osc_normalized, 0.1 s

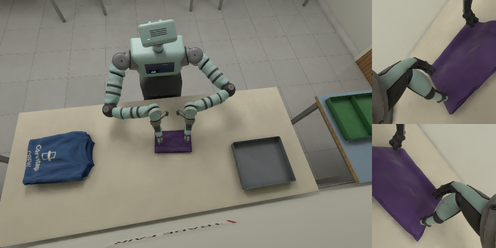R 538 -51 49, 2 0 -100, 100 2 2, 62, tips 13 2 105, 18 77 105, 3 76 105. L 550 121 52, 1 0 -100, -98 17 -1, 62, tips 13 -2 105, 18 -77 105, 4 -77 105. Base. Camera 955 -18 1202, -39 12 -92, 15 99 6

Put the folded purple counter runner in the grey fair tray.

[0.000, 0.001, -0.029, 0.000, 0.000, 0.000, -0.55, 0.000, 0.000, 0.000, 0.000, 0.000, 0.000, 0.000, 0.000, 0.000, 0.002, -0.005, -0.033, 0.000, 0.000, 0.000, -0.55, 0.000, 0.000, 0.000, 0.000, 0.000, 0.000, 0.000, 0.000, 0.000, 0.000, 0.000, 0.000]
